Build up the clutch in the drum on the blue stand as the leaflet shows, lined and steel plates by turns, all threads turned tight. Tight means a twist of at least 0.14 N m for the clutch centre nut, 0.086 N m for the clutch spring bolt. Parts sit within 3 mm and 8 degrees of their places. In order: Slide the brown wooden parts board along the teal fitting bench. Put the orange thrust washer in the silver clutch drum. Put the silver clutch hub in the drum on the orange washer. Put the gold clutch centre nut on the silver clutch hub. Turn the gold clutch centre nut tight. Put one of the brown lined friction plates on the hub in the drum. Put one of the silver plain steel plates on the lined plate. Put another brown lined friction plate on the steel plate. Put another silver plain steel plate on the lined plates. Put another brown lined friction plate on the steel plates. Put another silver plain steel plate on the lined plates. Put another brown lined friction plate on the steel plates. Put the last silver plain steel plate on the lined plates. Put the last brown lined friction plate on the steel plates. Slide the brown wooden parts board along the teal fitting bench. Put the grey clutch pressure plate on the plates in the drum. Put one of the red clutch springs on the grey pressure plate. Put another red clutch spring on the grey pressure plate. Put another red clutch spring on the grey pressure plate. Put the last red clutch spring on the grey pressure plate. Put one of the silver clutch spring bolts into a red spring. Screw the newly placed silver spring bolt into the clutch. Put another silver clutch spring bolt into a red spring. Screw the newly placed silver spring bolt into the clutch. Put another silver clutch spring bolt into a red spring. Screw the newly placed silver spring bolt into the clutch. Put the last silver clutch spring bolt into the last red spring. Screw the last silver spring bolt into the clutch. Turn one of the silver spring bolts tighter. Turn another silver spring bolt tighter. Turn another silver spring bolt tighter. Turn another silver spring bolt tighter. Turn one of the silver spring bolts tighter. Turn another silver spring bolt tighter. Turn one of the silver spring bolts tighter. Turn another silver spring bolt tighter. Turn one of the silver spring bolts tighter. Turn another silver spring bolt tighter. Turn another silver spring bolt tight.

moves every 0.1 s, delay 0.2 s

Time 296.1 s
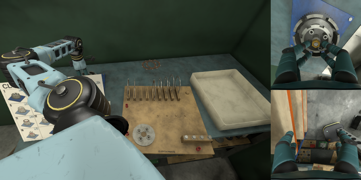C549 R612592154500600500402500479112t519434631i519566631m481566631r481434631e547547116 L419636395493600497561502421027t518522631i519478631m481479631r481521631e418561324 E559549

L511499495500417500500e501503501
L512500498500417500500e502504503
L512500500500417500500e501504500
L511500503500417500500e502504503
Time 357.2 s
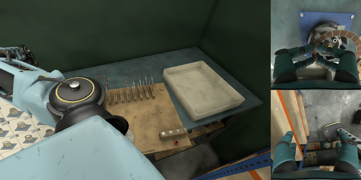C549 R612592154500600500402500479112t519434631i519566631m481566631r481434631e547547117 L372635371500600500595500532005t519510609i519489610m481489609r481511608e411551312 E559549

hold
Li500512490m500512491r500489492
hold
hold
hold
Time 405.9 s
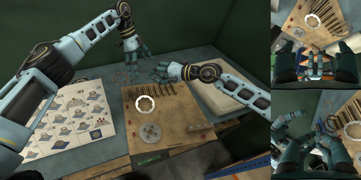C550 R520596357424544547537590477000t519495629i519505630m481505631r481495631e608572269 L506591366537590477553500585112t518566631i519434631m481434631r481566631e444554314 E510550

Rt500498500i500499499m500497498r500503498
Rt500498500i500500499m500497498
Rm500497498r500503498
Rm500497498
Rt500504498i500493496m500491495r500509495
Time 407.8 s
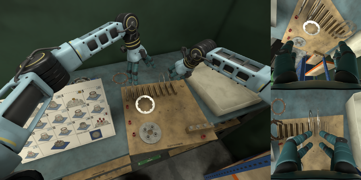C550 R554615374489592538599505516017t519483631i519516631m481516631r481483631e593558285 L509604360525596491570488570112t518566631i519434631m481434631r481566631e438560314 E510550

L512550476521527516500e509509499
L511549477519526516500
L510550479517525517500
L509552483515522516500
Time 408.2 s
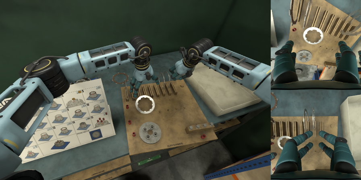C550 R555616375493592538599500517015t519484631i519516631m481516631r481484631e592557285 L512620354509599510589488544112t518566631i519434631m481434631r481566631e439563313 E510550

L507550489511518513500
L503544496507511508500
L501533501
hold
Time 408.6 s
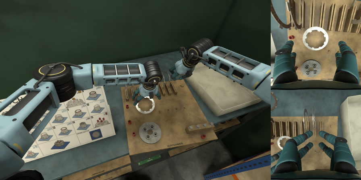C550 R555616375494592538599500517015t519484631i519516631m481516631r481484631e592557285 L514636350497597524598498521112t518566631i519434631m481434631r481566631e446567313 E510550

L499509501
hold
hold
hold
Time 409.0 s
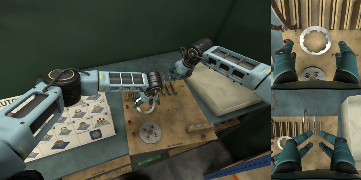C550 R555616375494592538599500517015t519484631i519516631m481516631r481484631e592557285 L515643351495596526598500518112t518566631i519434631m481434631r481566631e447569312 E510550

L499499499
hold
L498499500
hold
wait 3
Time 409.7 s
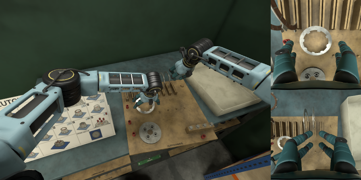C550 R555616375493592538599500517015t519484631i519516631m481516631r481484631e592557285 L514643351495596526598500518112t518566631i519434631m481434631r481566631e447569312 E510550

L499506502
L498512504501500500500
L498518505
L498520506
L498519505
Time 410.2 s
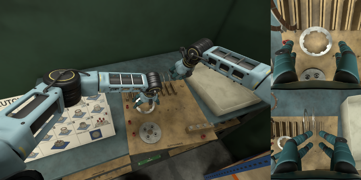C550 R555616375493592538599500517015t519484631i519516631m481516631r481484631e592557285 L514645352495596526598500518112t518566631i519434631m481434631r481566631e448571312 E510550

L498518504
L498512503
hold
hold
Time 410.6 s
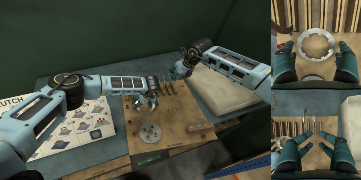C550 R555616375493592538599500517015t519484631i519516631m481516631r481484631e592557285 L514651354495596526598500518112t518566631i519434631m481434631r481566631e449573311 E510550

hold
hold
Lt500488500i500512500m500512500r500488500
hold
Lt500489499m500511499
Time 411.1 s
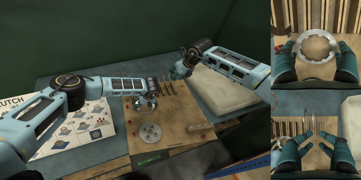C550 R555616375493592538599500517015t519484631i519516631m481516631r481484631e592557285 L514652354495596527598500518112t518566631i519434631m481434631r481566631e449574310 E510550

Lt500499500i500499500m500500501r500501500
Lt500497502i500506503m500507503r500494503
Lt500493503i500514504m500515504r500486504
Lt500489503i500519504m500520504r500482504
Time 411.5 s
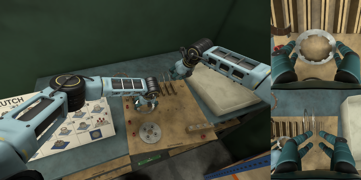C550 R555616375493592538599500517015t519484631i519516631m481516631r481484631e592557285 L514652354495596527598500518102t519558631i519440631m481440631r481560631e449574310 E510550

Li500517503r500483503
Lm500518503
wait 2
L500491496
L501482494
L501473492
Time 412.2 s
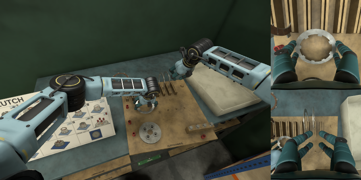C550 R555616375493592538599500517015t519484631i519516631m481516631r481484631e592557285 L514652354495596527598500518099t519557632i519442633m481442632r481558632e449574311 E510550

L501468491499500500500
L501463491498500500500
L502459491496500500500
L503451493494499499500
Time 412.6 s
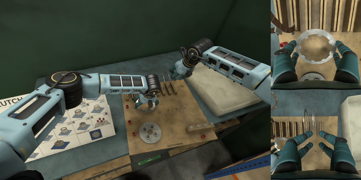C550 R555616375493592538599500517015t519484631i519516631m481516631r481484631e592557285 L514644352496596526598499518099t519557632i519442633m481442632r481558632e447570312 E510550

L503444493492498498500
L500440497490497498500
L493440503489497498500
L479449515490496498500
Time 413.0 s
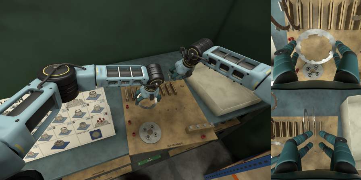C550 R555616375493592538599500517015t519484631i519516631m481516631r481484631e592557285 L515630350497598521598499519099t519557632i519442633m481442632r481558632e445563313 E510550

L465461526491495498500
L454475536493494498500
L448485541494494498500
L445492543495494499500
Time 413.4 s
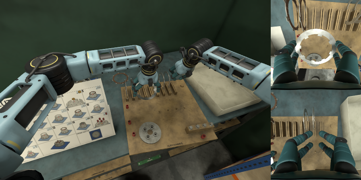C550 R555616375493592538599500517015t519484631i519516631m481516631r481484631e592557285 L509615355498599510597499524099t519557632i519442633m481442632r481558632e440558314 E510550

L444495543496494499500
L443497540497494499500
R498499498 L441498538498493500500
R489500496 L438499533498494500500
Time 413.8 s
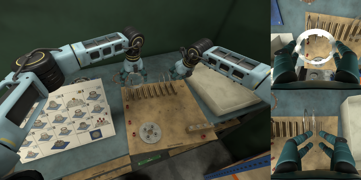C550 R555616375494592538599500517015t519484631i519516631m481516631r481484631e592557285 L493612368500600504595499530099t519557632i519442633m481442632r481558632e435557314 E510550

R476501494 L436501529498494500500
R458502491 L434502524498494500500
R443503489 L432504519499494500500
R431503487 L430506513499494500500
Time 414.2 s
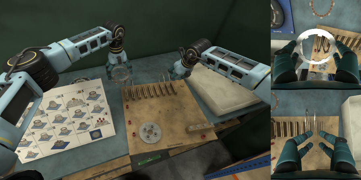C550 R551616374493592538599500517015t519484631i519516631m481516631r481484631e590557286 L474612378500600501593499536099t519557632i519442633m481442632r481558632e430556313 E510550

R423504485 L430507508500494500500
R419504484 L430508503500495500500i501516502m501517502r501483502
R418504483 L430509500500495500500
R422504484 L430509497500495501500
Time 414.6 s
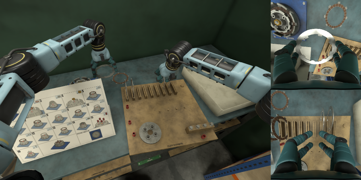C550 R530617371494592538599500517015t519484631i519516631m481516631r481484631e580558291 L453614383501600500591499542099t519557632i519442633m481442632r481558632e422557311 E510550

R428504485 L431510496500495501500
R441503488 L436515496500495501500t499490502i501516503m501517503r501483503
R455502490 L443521496i501516503m501517503r501483503
R473501493 L458529496500497501500i501516503m501517503r501483503
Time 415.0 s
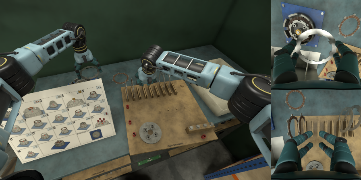C550 R507619367494593537599499517015t519484631i519516631m481516631r481484631e564559294 L431618383501600500588500547099t519557632i519442632m481442632r481558632e414558307 E510550

R487500495 L472535497i501516503m501517503r501483503
L486535497i501516503m501517503r501483503
L494530498i501516503m501517503r501483503
L499519498i501516502m501517502r501483502
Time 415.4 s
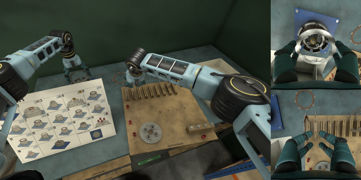C550 R498619365494592538599500517015t519484631i519516631m481516631r481484631e559559294 L418627383500600499587500549099t519557632i519442633m481442632r481558632e413562307 E510550

Li501516502m501517502r501483502
L500503497501500500500i501516502m501517502r501483502
Li501516503m501517503r501483503
Li501516503m501517503r501483503
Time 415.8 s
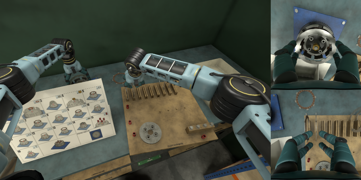C550 R497619365494592538599500517015t519484631i519516631m481516631r481484631e559559294 L417634383500600500587500549099t519557632i519442632m481442632r481558632e414564307 E510550

Li501516503m501517503r501483503
Li501516503m501517503r501483503
Li501516503m501518503r501483503
L502498497i502516503m501518503r502483503
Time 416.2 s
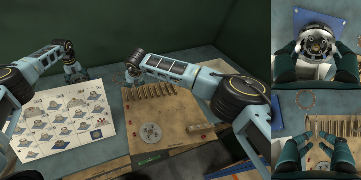C550 R497619365494592538599500517015t519484631i519516631m481516631r481484631e559559294 L417634383500600500587500549099t519557632i519442633m481442632r481558632e414564307 E510550

R502499498 L503498497i502516502m502517502r502483502
Li502516502m502517503r502483503
Li502516502m502517503r502483503
R502499499 Li502516502m502517502r502483502
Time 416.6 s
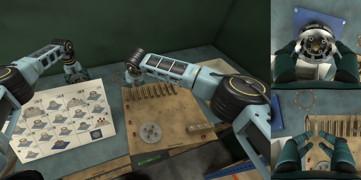C550 R498619365494592538599500517015t519484631i519516631m481516631r481484631e559559294 L417634382500600500587500549099t519557632i519442633m481442632r481558632e414564306 E510550

Li502516502m502517502r502483502
Lt499490502i502516503m502517503r502483503
Li502516503m502517503r502483503
R501502500 L501501497i502516503m502517503r502483503
R500510503 L501507498i502516503m502518503r502483503
R499518507 L501512498i502516502m502518502r502483502
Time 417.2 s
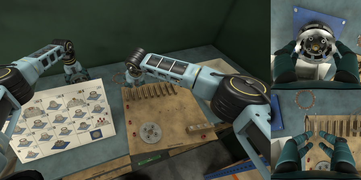C550 R498619365494592538599500517015t519484631i519516631m481516631r481484631e559559294 L417634382500600500587500549099t519557632i519442633m481442632r481558632e414564306 E510550

R499522508 L501510498501500500500i502516502m502518502r502483502
R499522508 Li502516502m502518502r502483502
R500521507 Li502516503m502517503r502483503
R499517506 Li502516503m502517503r502483503
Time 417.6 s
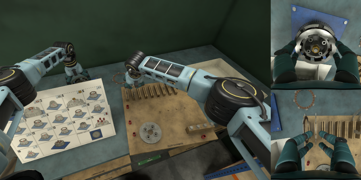C550 R497626368494593537599500517015t519484631i519516631m481516631r481484631e555562293 L417637382500600501587499549099t519557632i519442632m481442632r481558632e415566306 E510550

R500512503 Li502515503m502517503r502483503
Li502516503m502518503r502483503
Li502516503m502518503r502483503
Rt500504500i500495500m500495500r500505500 L501499498t499494501i501510502m501511502r501490502
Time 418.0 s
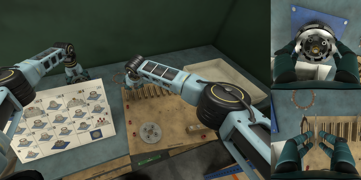C550 R497630370494593537599500517015t519484631i519516631m481516631r481484631e551565292 L417637382500600501587499549099t519557632i519442633m481442632r481558632e414566306 E510550

Lt500499500i500502500m500502500r500498500
Rt500504500m500495500r500505500 Lt500502500i500498500m500498500r500502500
Rt500505500i500495500m500495500r500505500 Lt500504500i500496500m500496500r500504500
Ri500495500m500495500r500505500 Lt500504501m500496501
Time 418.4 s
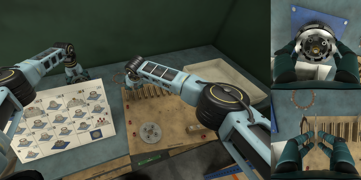C550 R497630370494592538599500517007t519488631i519511631m481512631r481488631e551565292 L417637382500600501587499549101t519558632i519441632m481440631r481559632e414566306 E510550

Rt500505500i500495500m500495500r500505500
Rt500505500i500495500m500495500r500505500
Rt500506497i500490495m500490495r500510495 Lt500501500i500499500m500499500r500501500
Rt500514492i500477486m500477486r500523486 Lt500502499i500498499m500498499r500502500
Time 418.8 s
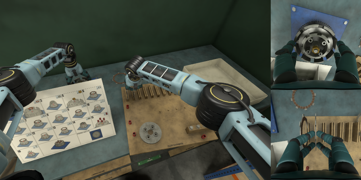C550 R497630370494592538599500517000t519492632i519508632m481508632r481492632e551565292 L417637383500600501587499549109t519562633i519438632m481436632r481563632e414566307 E510550

Rt500521485i500466475m500467475r500533475 Lt500503498i500497499r500503499
Rt500522486m500467476r500533476 Lt500503499
Rt500521487m500468477
Lt500501500
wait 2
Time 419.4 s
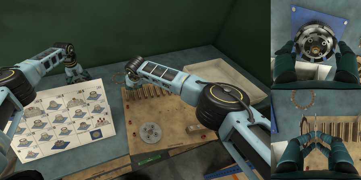C550 R497630370494592538599500517000t519494630i519506630m481506630r481494631e551565292 L417637382500600501587499549112t519566631i519435631m481434631r481566631e414566306 E510550

R501487498 L501486497
R502474498 L501472497
R506460496501501503500 L501453498
R511452493501503508500 L502439497
R523453486501507517500 L504430497
R536455479501511526500 L509426496499499499500
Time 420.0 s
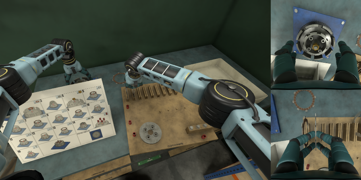C550 R498623369493592538599501517000t519494630i519506630m481506630r481494630e557560293 L417629382500600501587499549112t519566631i519435631m481434631r481566631e411561305 E510550

R546458474501514533500 L519429494498497498500
R553460470500515537500 L531434492497495497500
R555460468498515540500e593510455 L544447489495493495500
R556460467497515542500 L555460487495491493500
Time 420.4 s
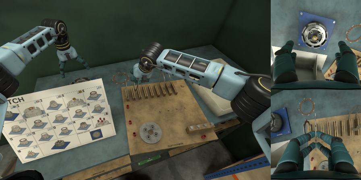C550 R507609364474587542596526506000t519494630i519506630m481506630r481494630e584559289 L420607382501600501586499551112t519566631i519435631m481434631r481566631e409553305 E510550

R558459466495514545500 L563474486494490492500
R557461467493513546500 L567484486493489492500
R544468475491511545500 L570491485493489492500
R526479487491509542500t500520488 L570495485492489492500
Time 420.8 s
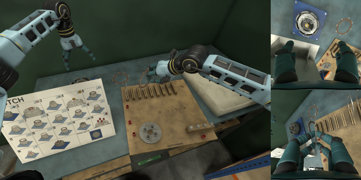C550 R523597354445570546575565491000t519494630i519506630m481506630r481494630e609563271 L436595379508600496581496559112t519566631i519435631m481434631r481566631e413550308 E510550

R500496503493506531500 L570496485492489491500
R479510516496504519500 L569497486492489491500
R469516521 L569497486492489492500
R469516519 L569497486492489492500
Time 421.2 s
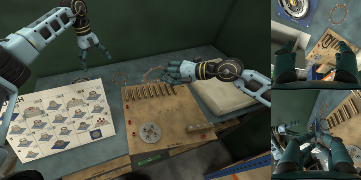C550 R529591351425547547542588478000t519494630i519506630m481506630r481494630e613570264 L458593375517598490573495568112t519566631i519435631m481434631r481566631e419551311 E510550

R479511511 L570497485491489492500
L570496484491489492500
R496503501 L570496484491489493500
R499501499 L568496485492490493500
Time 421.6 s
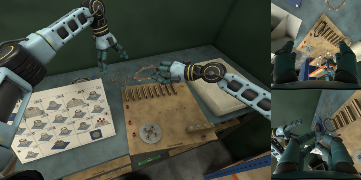C550 R521595356423544547538590477000t519494630i519506630m481506630r481494630e608573268 L480593370526595483564496577112t519566631i519435631m481434631r481566631e430552313 E510550

L558497487493491494500
L546498489494493495500
L529498492
hold
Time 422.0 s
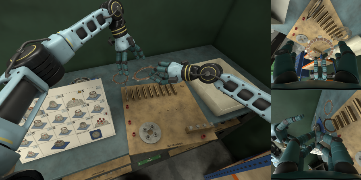C550 R520596357424544547537590477000t519494630i519506630m481506630r481494630e608573269 L500592367534591478555499583112t519566631i519435631m481434631r481566631e441553314 E510550

R499499499
L501499498
hold
hold
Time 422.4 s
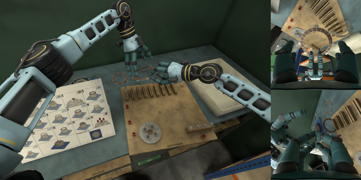C550 R520596357424544547537590477000t519494630i519506630m481506630r481494630e608573269 L506591366537590477553500585112t519566631i519435631m481434631r481566631e443553315 E510550

Rt500519489m500468476
hold
R498499499 L498500498
hold
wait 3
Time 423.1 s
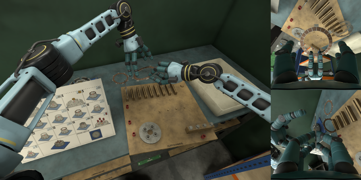C550 R520596357424544547537590477000t519494630i519506630m481506630r481494630e607573269 L506591366537590477553500585112t519566631i519435631m481434631r481566631e443553314 E510550

L502506497
L505513496
L507518494
L508519494500501500500
L507517494
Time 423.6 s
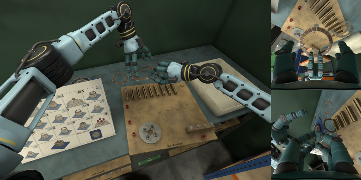C550 R520596357424544547537590477000t519494630i519506630m481506630r481494630e607573269 L507594365537590477553500585112t519566631i519435631m481434631r481566631e443554314 E510550

L506515494
L504511495
hold
hold
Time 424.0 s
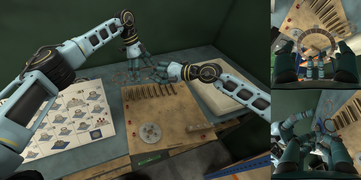C550 R520596357424544547537590477000t519494630i519506630m481506630r481494630e607573269 L509599364537590477554500584112t519566631i519435631m481434631r481566631e444557314 E510550

hold
Lt500494500i500505500m500506500r500494500
Lt500488500i500511500m500512500r500488500
Lr500488500
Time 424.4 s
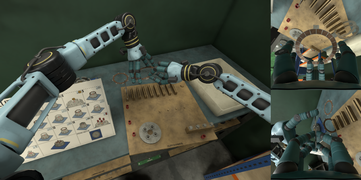C550 R520596357424544547537590477000t519494630i519506630m481506630r481494630e607573269 L510600364537590477554500584112t519565631i519435632m481435631r481565631e444557314 E510550

Lt500492500i500510500m500510500r500489500
Lt500499501i500503502m500504502r500496502
Lt500494502i500510503m500511503r500490503
Lt500489503i500518504m500518504r500482504
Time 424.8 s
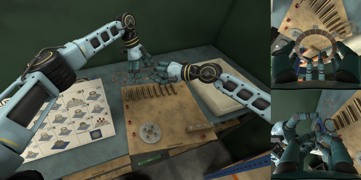C550 R520596357423544547537590477000t519494630i519506630m481506630r481494630e607573269 L510600364537590477554500584101t519558631i519441631m481441630r481559630e444557314 E510550

hold
Lm500518503
Lr500482503
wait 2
R499499499t500510496i500482490m500482490r500518490
R499498499t500499500i500499500m500501500r500501500
Rt500498500i500502500m500502500r500498500
R501498498t500496500i500504500m500504500r500496500
R509494492t500494500i500507500m500507500r500493500
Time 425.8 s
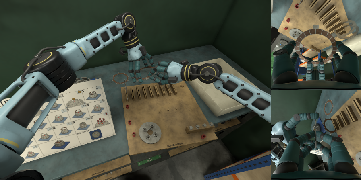C550 R520595357424544547537590477000t519492630i519508631m481508631r481492631e607573269 L509600364537590477553500584100t519558632i519442632m481442632r481558632e444557314 E510550

R519490487t500493501i500508500m500507500r500492500 L498499499
R532487483502500496500t500496501i500506500m500505500r500495500 L489500500501500501500
R539489485505499489500i500503500 L477502502502499503500
R537508500510496475500 L461504506503499505500
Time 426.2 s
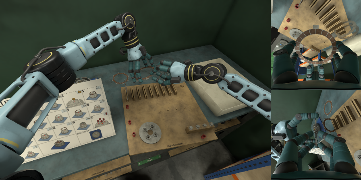C550 R525593354424544548538590477014t519485631i519515631m481515631r481485631e611572265 L509600364537590477554500584100t519558632i519442632m481442632r481558632e443557314 E510550

R529529520515494460500 L447506509504498506500
R522548537518491447500t500499500e479484533 L438507511504498507500
R518557546519489441500 L434508512504498508500
R518558548517487438500 L434507512504499508500
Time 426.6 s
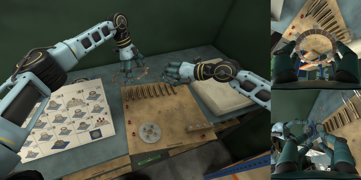C550 R535600358439561551566574491015t519485631i519516631m481516631r481485631e611568267 L495602367532593481552500585100t519558632i519442632m481442632r481558632e434557314 E510550

R517555546514486440500 L434507511504499509500
R515545538510488449500 L435507511504498509500
R511534529507490460500 L435507510504498509500
R507520517505494475500 L435508511504498508500
